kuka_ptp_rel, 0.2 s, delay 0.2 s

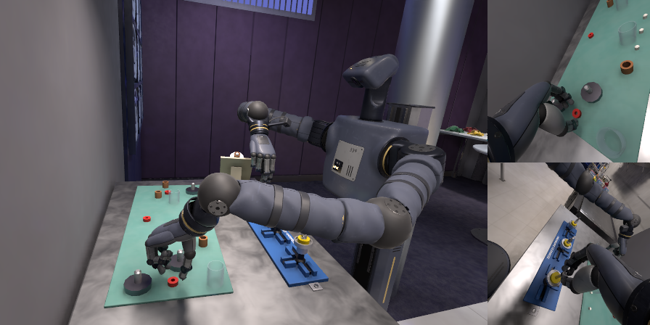R joints 101 42 -86 120 106 -59 -5, 404 -29 994, 1 0 -100, 13 99 0, 7, tips 16 36 124, 24 58 125, 7 56 125, -10 43 56, -22 42 51. L joints 78 33 -62 54 87 -68 -31, 716 238 902, 0 0 -100, -71 71 0, 30, tips 15 -24 125, 24 -69 125, 6 -69 125, -10 -40 66, -22 -39 60. Torso joints 600. Base. Camera 777 749 1281, -35 -90 -27, -94 34 8

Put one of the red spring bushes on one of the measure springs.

R: PTP_REL {A1 -1.21, A2 0.17, A3 -1.50, A4 0.59, A5 -1.98, A6 1.58, A7 0.05}
R: GRIP(0.0)
R: SET_thumb({thumb_x 0.2, thumb_y -4.4, thumb_z 1.8})
R: SET_index({index_x 0.6, index_y 2.8, index_z 1.3})
R: SET_middle({middle_x 0.2, middle_y 1.8, middle_z 1.0})
L: PTP_REL {A1 -0.74, A2 -0.05, A3 0.05, A4 -0.10, A5 -0.11, A6 0.64, A7 -0.35}
L: GRIP(21.4)
L: SET_thumb({thumb_x -0.2, thumb_y -6.1, thumb_z 0.5})
L: SET_index({index_x 0.0, index_y 4.4, index_z 0.0})
L: SET_middle({middle_x 0.0, middle_y 4.2, middle_z 0.0})
